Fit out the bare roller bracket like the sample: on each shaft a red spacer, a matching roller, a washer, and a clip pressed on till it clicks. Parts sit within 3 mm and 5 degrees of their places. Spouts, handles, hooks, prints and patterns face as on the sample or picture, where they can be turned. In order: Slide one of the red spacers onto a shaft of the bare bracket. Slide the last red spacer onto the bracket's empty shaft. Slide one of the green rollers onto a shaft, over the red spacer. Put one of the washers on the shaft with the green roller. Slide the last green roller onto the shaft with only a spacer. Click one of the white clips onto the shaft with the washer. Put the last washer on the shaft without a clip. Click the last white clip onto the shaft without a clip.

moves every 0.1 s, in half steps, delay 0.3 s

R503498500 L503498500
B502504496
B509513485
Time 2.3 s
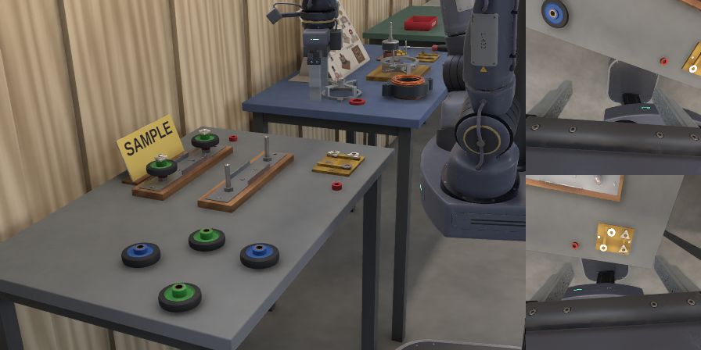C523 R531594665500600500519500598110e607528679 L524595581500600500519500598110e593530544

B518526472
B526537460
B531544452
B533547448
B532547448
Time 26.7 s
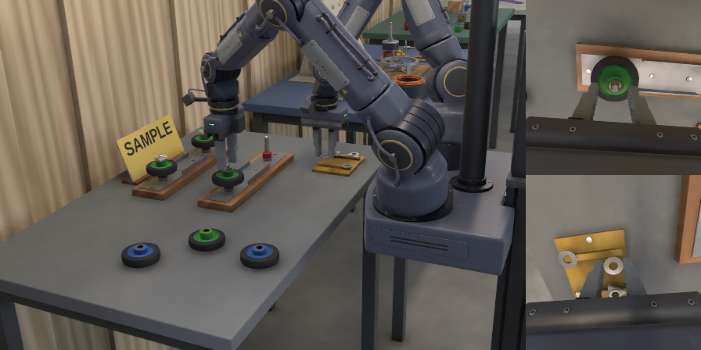C523 R528656657500600500416500554026e575535665 L473643613500600501544500590040e512544558

R418466436501536502500 L486516394
R413468437501538502500 L485518393
R414472438498536501500 L486522397
R414474438498536501500 L486524397
R413478437500536503500 L486524402
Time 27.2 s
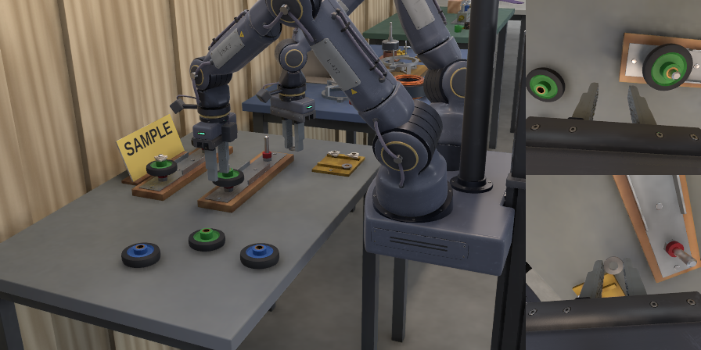C523 R508647642500600501436500577026e565537652 L469645589500600501544499590040e516541543

R416484437501536502500 L487522413
R417488439500536500500 L492520430
R422494442498532501500 L495514452
R439500455500526503500 L499506474
R460504472500518503500
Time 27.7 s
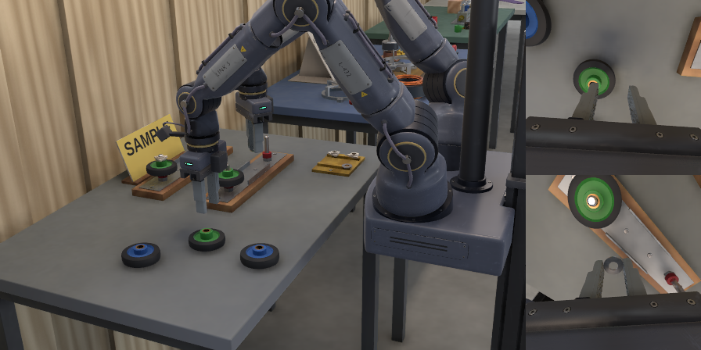C523 R485641626500600501465500594026e551547638 L465652564500600501544499590040e517542534

R480502485498510501500
hold
hold
hold
hold
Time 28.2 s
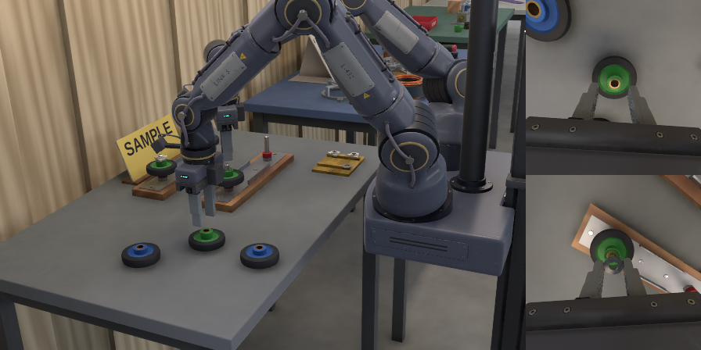C523 R473642617500600500482500598026e544555632 L464653559500600501544499590040e517542533

hold
L502498503
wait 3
R503510500 L504514502
R500518500 L506528501
R500520500 L506536501497498500500
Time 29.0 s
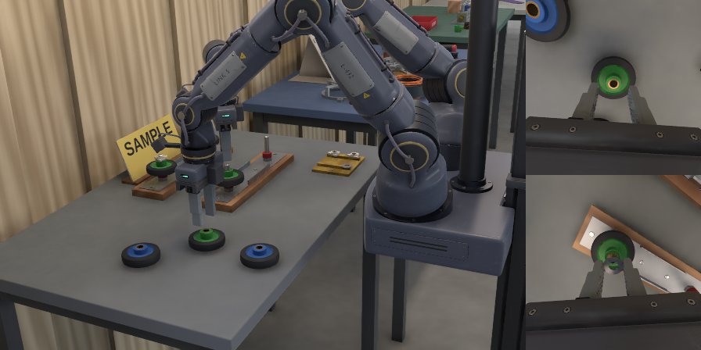C523 R473642617500600500482500598026e544554633 L464653560500600500544500590040e517542533

R501512502501500502500 L503530500498498501460
R504512502 L504522502
R503514500 L503512500
R503518500 L503506500
R501518502
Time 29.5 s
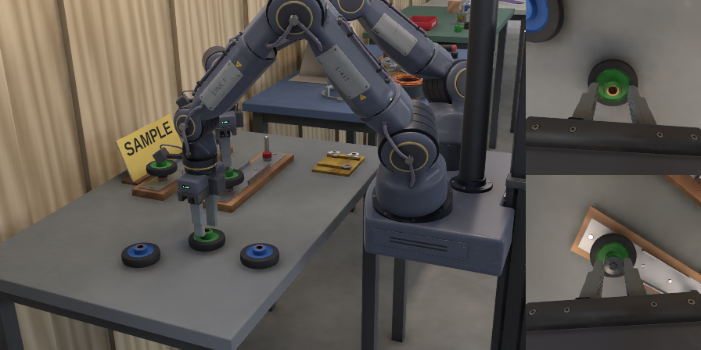C523 R472646617500600500482500598026e543556632 L465661560500600500543500590040e512545535

hold
hold
hold
R503504500500500503500
R501500502499500508500
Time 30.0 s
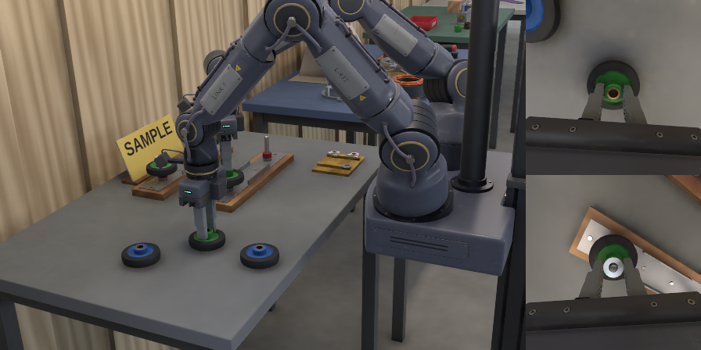C523 R472647616499600500482500598026e543557632 L465662560500600500543500590024e512545535

R501500502497500520500
R501498502495500531500
R501500502492500537500
R501500502493500539500
R501500502494500536500
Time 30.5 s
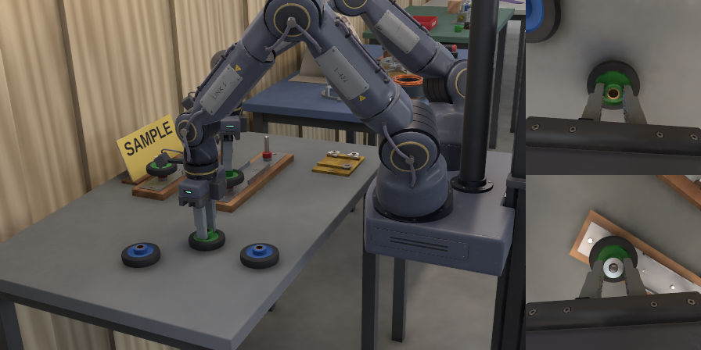C523 R472647616486599498482500598026e547551633 L465662560500600500543500590024e512545535

R501500502494500533500
R503500500495500521500
hold
R503500500500500500500
hold
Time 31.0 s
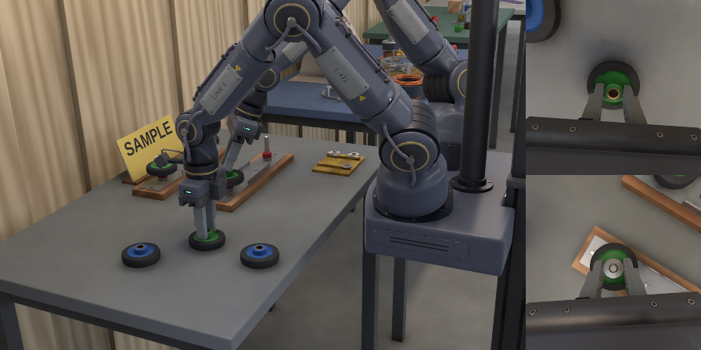C523 R472647616457590492482500598026e555544634 L465662560500600500543500590024e512545535

hold
R504500502
R506502501
R506504501
R506506501
R506510501
R504510502
R504506502
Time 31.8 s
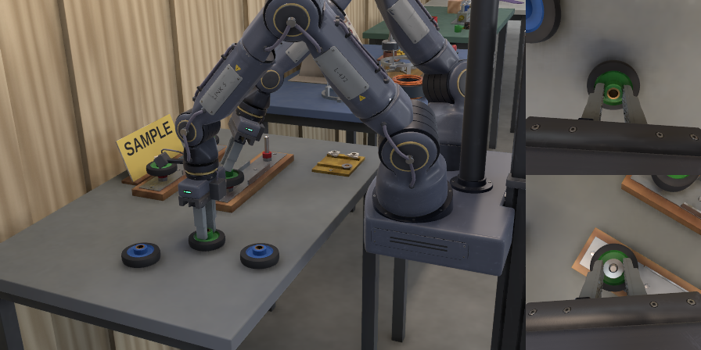C523 R472648616456590492482500598026e555544634 L465662560500600500543500590024e512545535

hold
R503502500
hold
hold
hold
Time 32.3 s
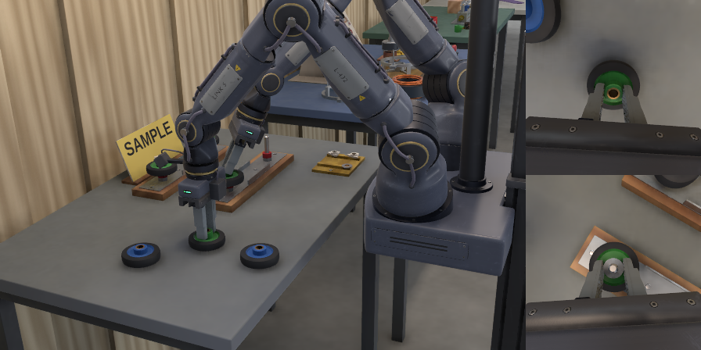C523 R472649616457590492482500598026e555544634 L465662560500600500543500590024e512545535

R503500500500500500510
L503500500
hold
hold
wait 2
R506492501 L503492500
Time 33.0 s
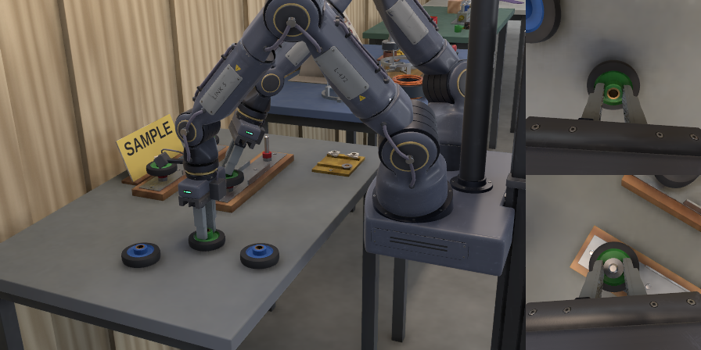C523 R472650616457590492482500598036e555544634 L465662560500600500543500590024e512545535

R512478504 L503478500
R523464508 L505454511
R533456518499502498500 L510428527
R547460535499506496500 L518418549
R562468559500508493500 L523424574
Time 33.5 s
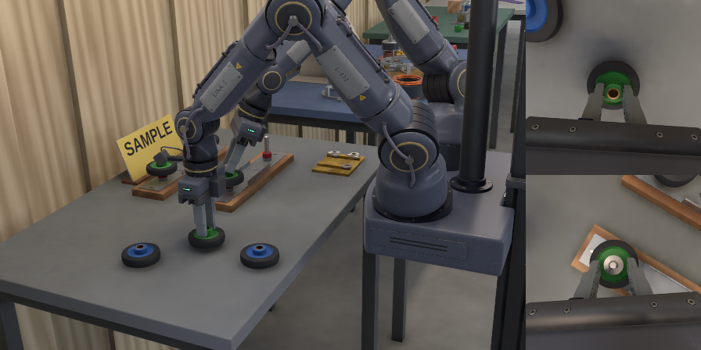C523 R475645617457590492482500598036e558542635 L465656561500600500543500590024e515543535

R573478575500510493500 L529442590
R577484585500510493500 L531456598
R577486588499512491500 L533464602
R578488589499512491500 L534470606e487504534
R576490586499510491500 L531478603e483506539
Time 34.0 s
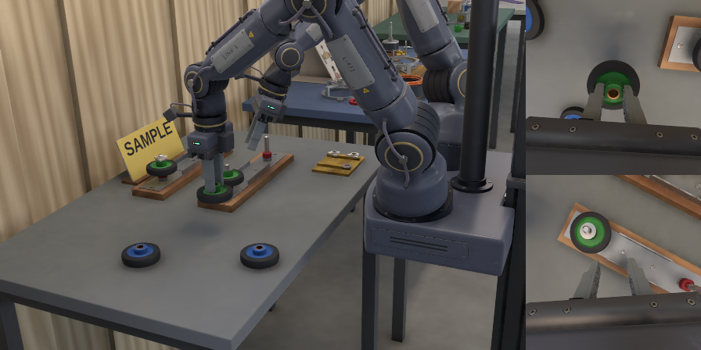C523 R492638635462592495490501600036e572533645 L471639582500600500543501590024e522538539

R579490586499510491500 L532482607
R576490586499512491500 L534486606
R576490586500512493500 L535488605
R577492588500510493500 L534492606
R576492586499510491500 L534494606
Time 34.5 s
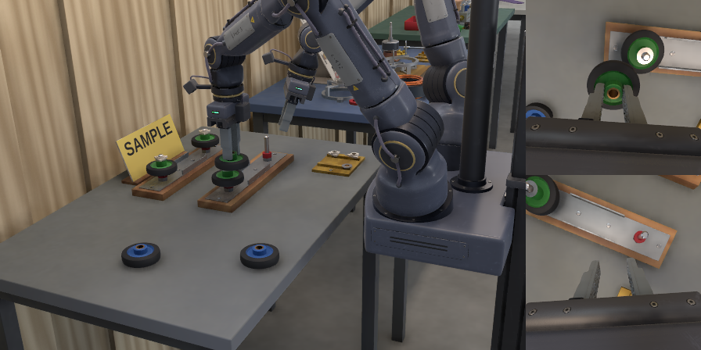C523 R512636658468595497501503600036e588529658 L479635610500600499543501590024e518539551

R576494586500512490500 L533496604
R577494585500512490500 L533498604
R576494583499510491500 L533502604
R576492586499510491500 L534504606
R574494587501512492500 L532506600
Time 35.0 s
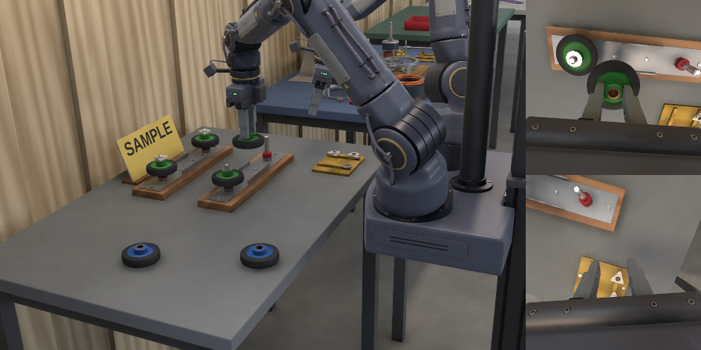C523 R529634679474597499510504599036e605529667 L487634635500600499543501590024e515543570

R576496586501512492500 L528506591
R575496584499510491500 L522506573
R576494586499512491500 L516506550
R576494586500512490500 L510504527
R577496585501512492500
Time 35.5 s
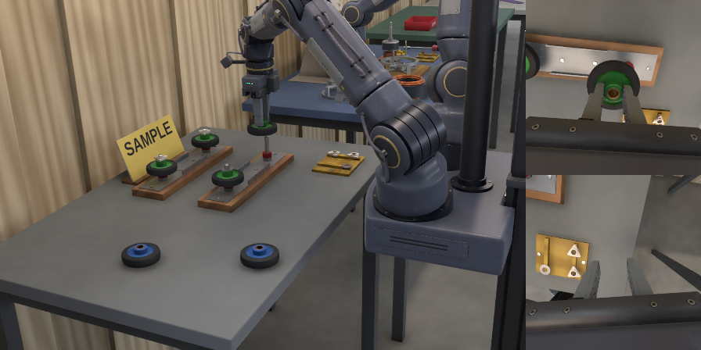C523 R549633702481598500519504598036e615530669 L494635661500600499543501590024e517552590

R576498583501510492500
R576498583499510491500e461502511
R575498584499510491500 L500498497
R573498585501512492500
R576500583501512492500
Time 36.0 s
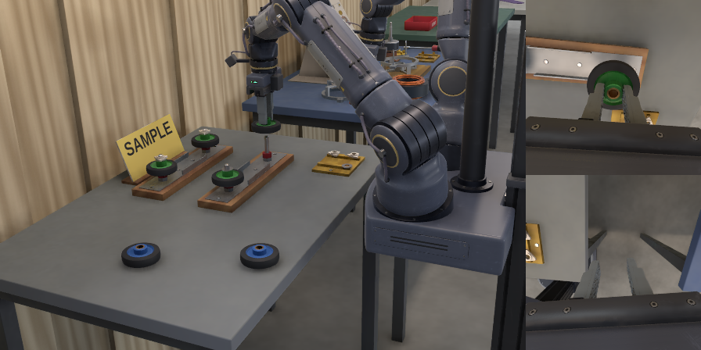C523 R569632725489599500530503595036e612530671 L495636665500600500543500590024e517553593

R577502585500512490500
R574504583499510491500
R568504575500510493500
R553502558501508494500
R538502539
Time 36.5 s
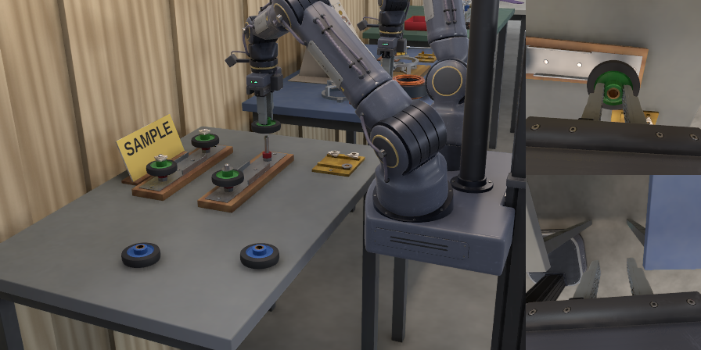C523 R589633748497600500539501592036e599535681 L495636665500600500543500590024e517553593

R519500520500502497500
R510498507
hold
hold
hold
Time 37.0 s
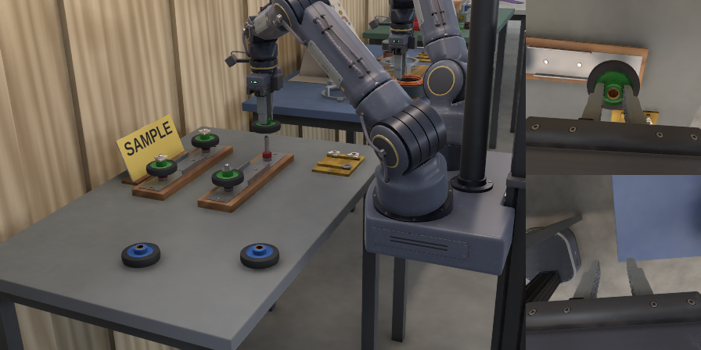C523 R597634758500600500543500590036e595540688 L495636665500600500543500590024e517553593

hold
hold
R498498494 L501498494
L500498493
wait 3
L503510498
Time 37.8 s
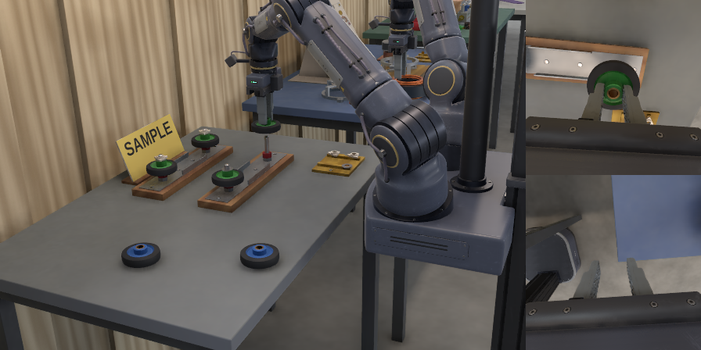C523 R597634758500600500543500590036e595540688 L495636664500600500543500590024e517553592

L503518498
L502518496
L500514497
L500516497
L500520497
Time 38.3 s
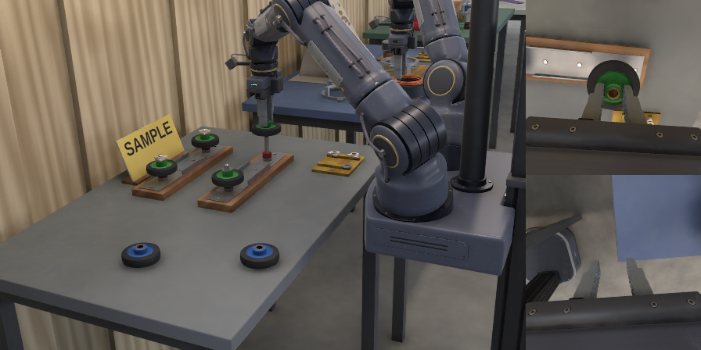C523 R597634758500600500543500590036e595540688 L496639664500600500543500590024e517554593

L500528497
L502532496e485516506
L502534496e485518506
R502498496 L502532499e491516509
L502524499e495514511
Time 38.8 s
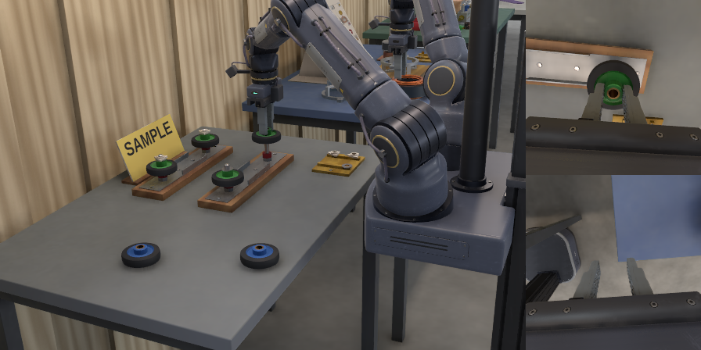C523 R597634758500600500543500590036e595540688 L495646664499600500543501590024e515556594

L500514497e496508505
Le498504504
hold
hold
hold
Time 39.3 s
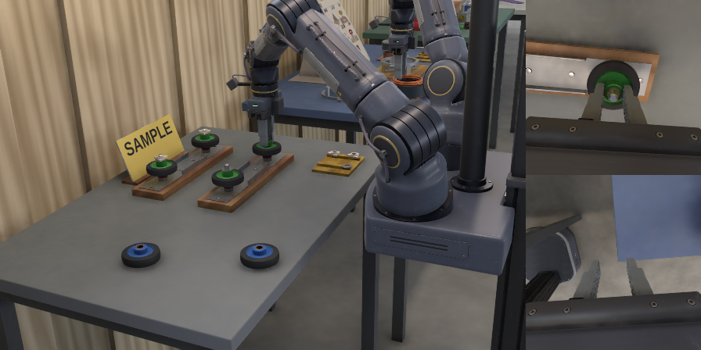C523 R597634758500600500543500590036e595540688 L495651664500600500543500590024e514558595

L502502496500500500516
hold
hold
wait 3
L502490499
L502474499
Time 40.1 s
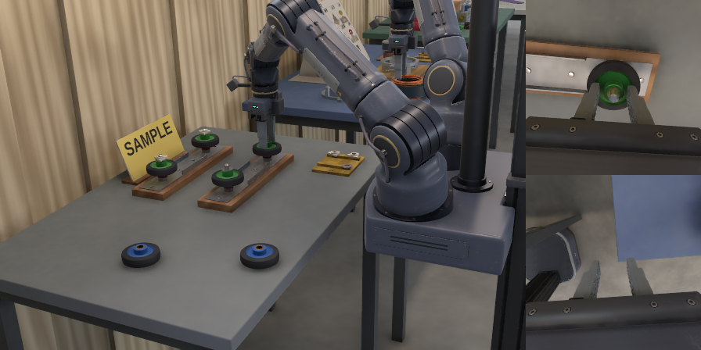C523 R597634758500600500543500590036e595540688 L496652664500600500543500590040e514559596

L507460500502500499486
L516454498
L542462500500498500500
L574478501498496501500
L598494504500494500500
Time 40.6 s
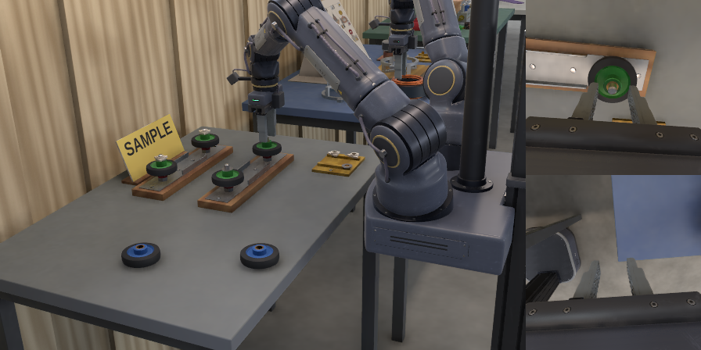C523 R597634758500600500543500590036e595540688 L498644664500600500543500590040e515556594

L606504503500492500500
L606512503500492500500
L608518504500492500500
L606522503500494500500
L607528505499494498500
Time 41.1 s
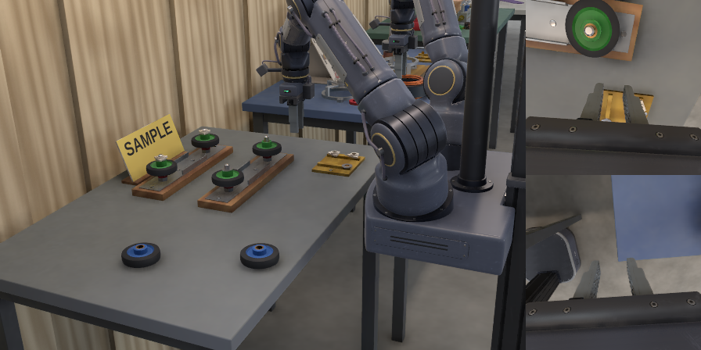C523 R597634758500600500543500590036e595540688 L524644666500600500537500593026e526549596

L598532504500494497500
L586534503502494499500
L564530501500494500500
L543524501
L522514499
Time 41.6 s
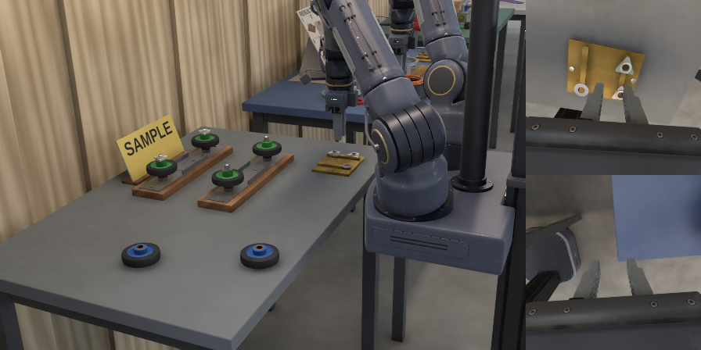C523 R597634758500600500543500590036e595540688 L549652668500600500532500595026e538549603

L508506497
hold
hold
hold
L500508500e493508505
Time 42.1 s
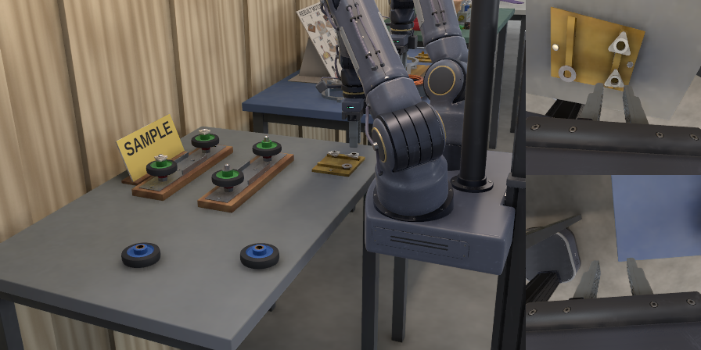C523 R597634758500600500543500590036e595540688 L553655668500600499531501595026e541550606

L501518502e493514510
L501526502501498502500
L500524500
L500520497
L500514497502500499500
L500508497
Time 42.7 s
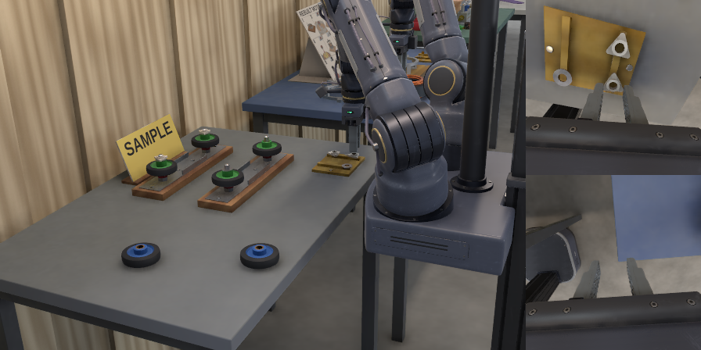C523 R597634758500600500543500590036e595540688 L553660669500600500530500595026e540552608

L499504498
hold
hold
L502498499500500500474
hold
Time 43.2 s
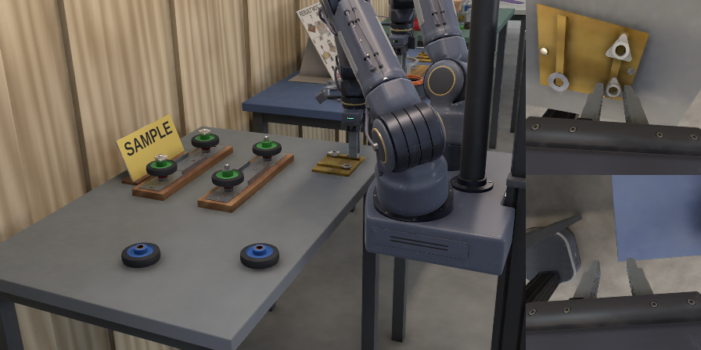C523 R597634758500600500543500590036e595540688 L552662669500600500530500595026e540553609

hold
hold
hold
hold
L500486497
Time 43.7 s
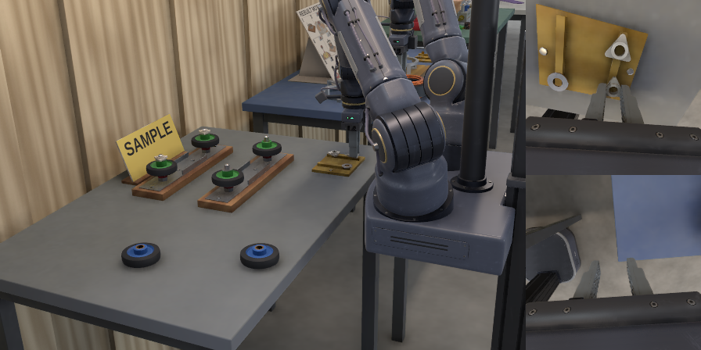C523 R597634758500600500543500590036e595540688 L553662669500600500530500595018e540554609

R499498496 L495472493
R493500483 L477460482500502500500
R486504466 L454456466
R473508438 L435458453500504500500
R464514418 L423464447500504500500
R456518404e523470449 L415468443500504500500
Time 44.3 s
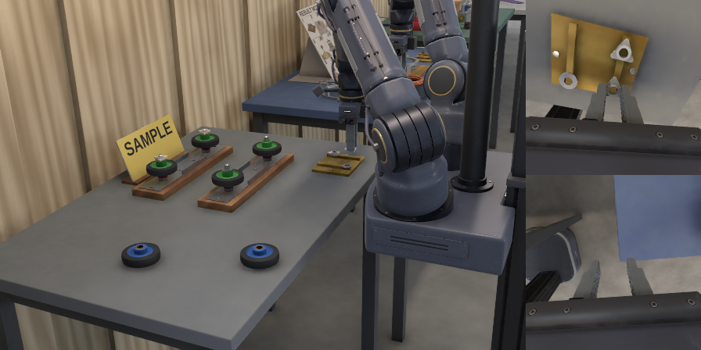C523 R595635755500600500543500590036e596538685 L548655666500600500531500595018e537549603

R454520400 L414470441500504500500
R454518400 L414472441498504501500
R454518400 L414474441498504501500
R455518402 L415478443500504500500
R454520400 L413480444500504500500
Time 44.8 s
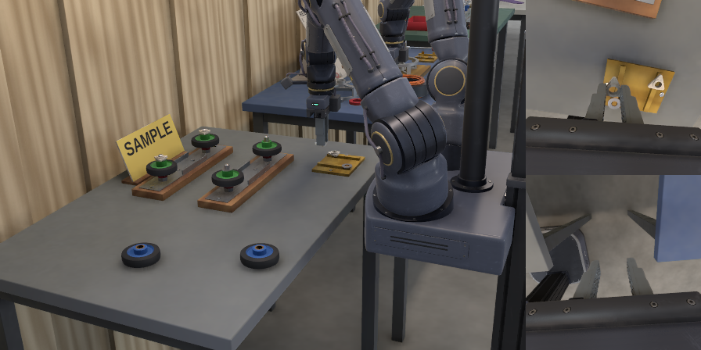C523 R584640731500600500543500590036e604531673 L526647651500600500534500594018e527543587

R454520400 L414482441500506500500
R454518400 L413482439
R455518402 L414486441501504502500e473504448
R454518400 L412488442498504501500
R454520400 L412490442498504501500
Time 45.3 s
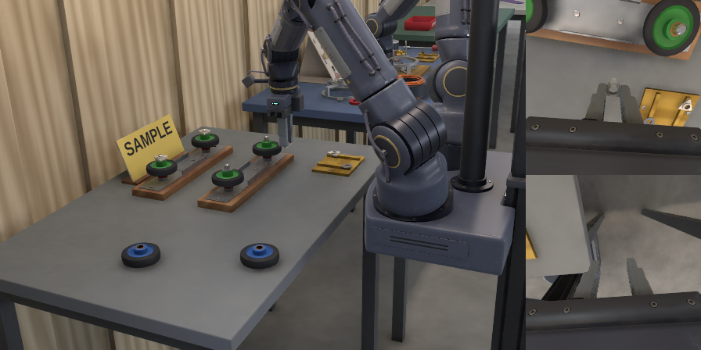C523 R572645706500600500543500590036e611529669 L503642636501600500538499592018e520541572

R454520400e453492479 L414492441500504500500
R454518400e442492470 L419498445501504502500
R454518400e438494465 L432502453501504502500
R454518400 L452504468
R456518404 L472504481
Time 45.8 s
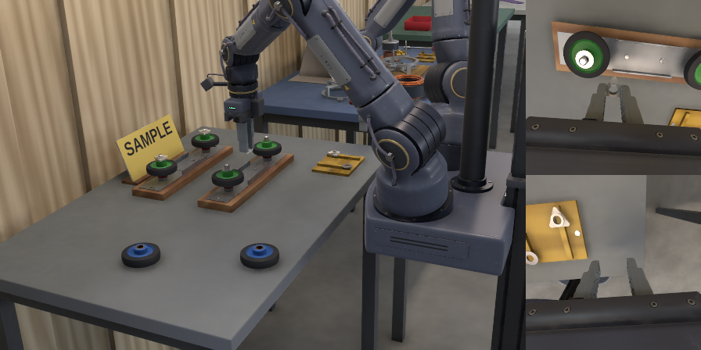C523 R558651677500600501543499590036e602528664 L478640620500600500542500591018e513543561

R459516411 L489502491
R463514421
R472510444
R482506464
R494502485
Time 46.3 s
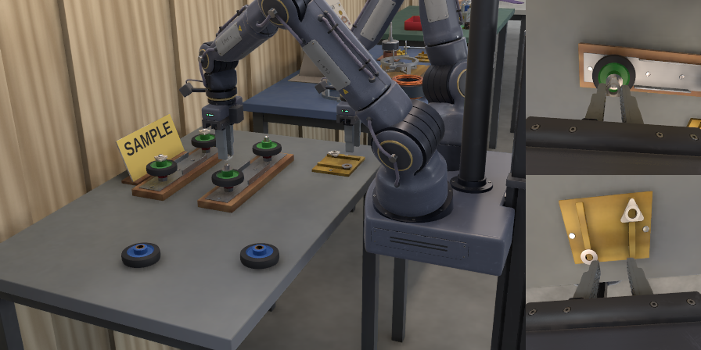C523 R548656656501600501543499590036e587529652 L472641616500600500543500590018e511544559

hold
hold
hold
hold
hold
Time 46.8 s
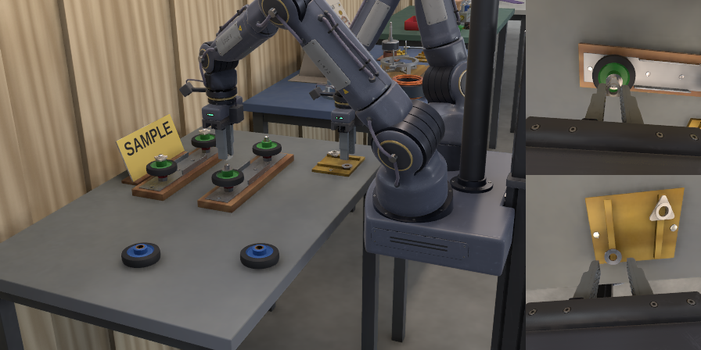C523 R546657651500600500543500590036e584529649 L473641616500600500543500590018e511544559

R501500502 L503498500
hold
R501500502
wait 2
R502510499 L504508499
R502522499 L506518501
R499528498 L504520499
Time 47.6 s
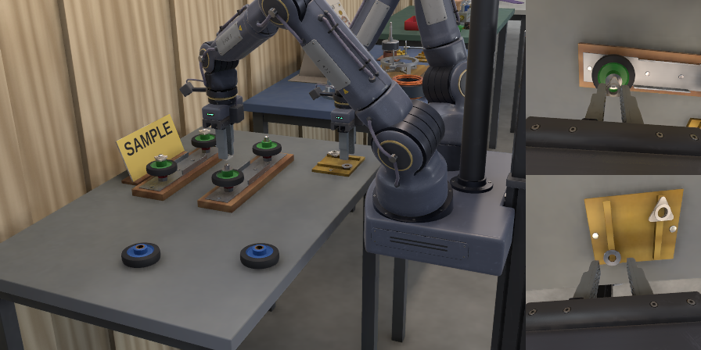C523 R546657651500600500543500590036e583529650 L473641617500600500543500590018e511544559

R499526498 L503514500
R502518499 L502514499
R502510499501500502464 L502518499
R502504499 L503526500
L503528500
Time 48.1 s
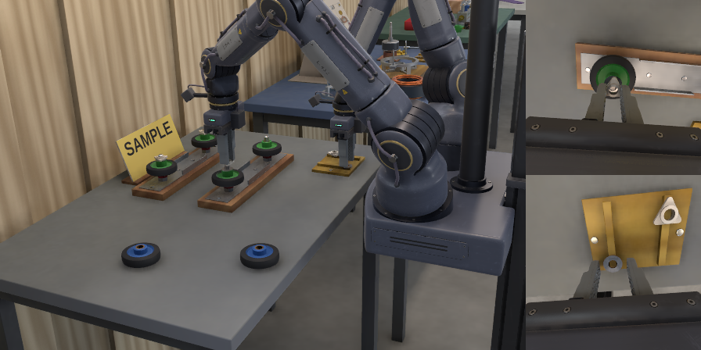C523 R546663651500600500543500590036e576532649 L473645617500600500543500590018e510545560

L504532499
L504540499
L504542499
L498500501500500500500
hold
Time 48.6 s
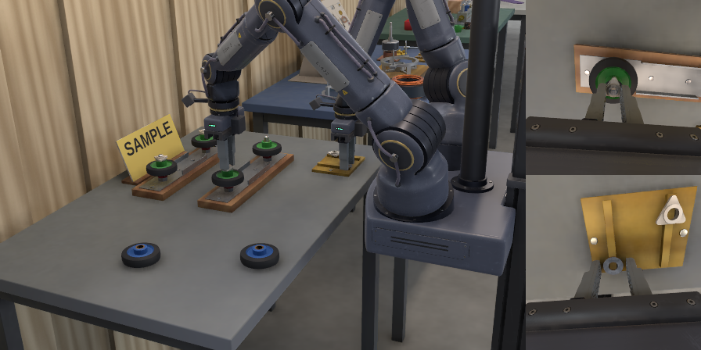C523 R546663651499600500543500590026e574532648 L473647617499600501543500590018e509546561

hold
hold
hold
L498498501
L498496501
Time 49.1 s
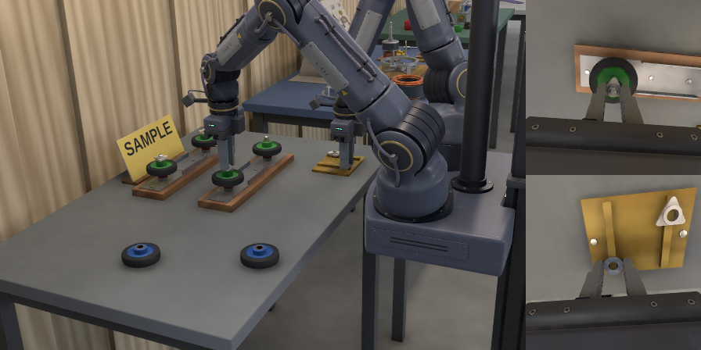C523 R546663651500600500543500590026e575532649 L473647617500600500543500590018e509546561

hold
hold
hold
L498494501
hold
hold
L498498501
L498500501501500502510
L498502501501500502508
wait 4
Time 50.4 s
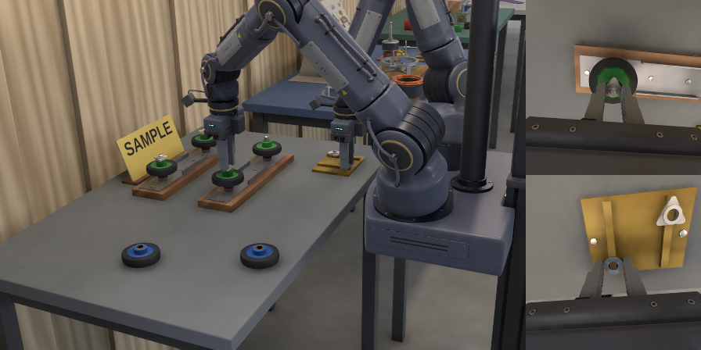C523 R546663651500600500543500590026e575532648 L473647617499600501543500590028e509546561

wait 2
R502486499 L502490499
R497468500 L504474495500500500540
R475452506 L515448487501500502540
R450444513 L529432475501500502540
R428444519 L542428463500500500540
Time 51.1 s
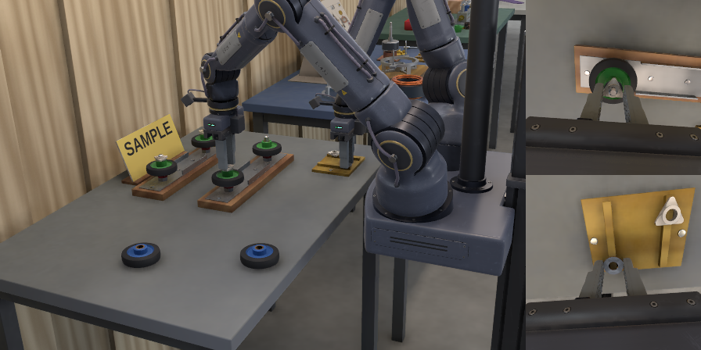C523 R545660651500600500543500590026e579531649 L473645617499600500543500590026e510545561

R411448524 L551434454500500500528
R404454524 L552450453
R403460525 L548464456
R398468526 L536478467499500498500
R398474526 L524490478
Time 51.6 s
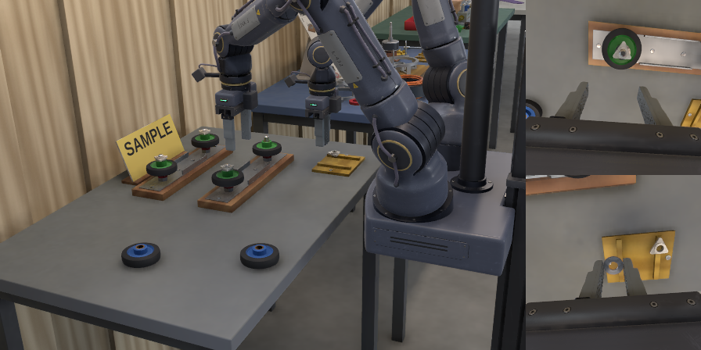C523 R526647656500600500543500590026e579531650 L483629607498600501543500590069e524536548

R407484524 L513498491
R416494523
R443504516
R465508510
R486510505 L502498499
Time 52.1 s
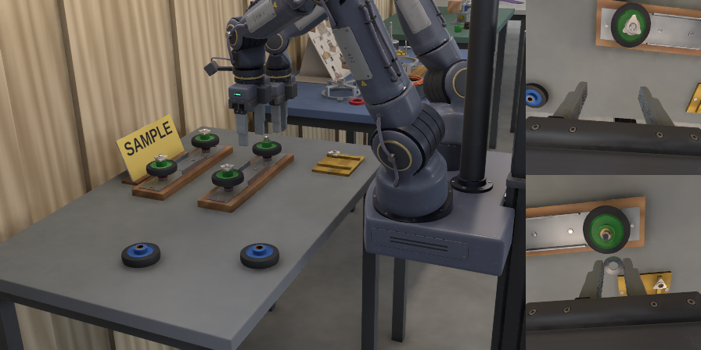C523 R500641663500600500543500590026e564538651 L489626602499600501543500590069e529533543

R496510501
R502510499
R503508500
hold
hold
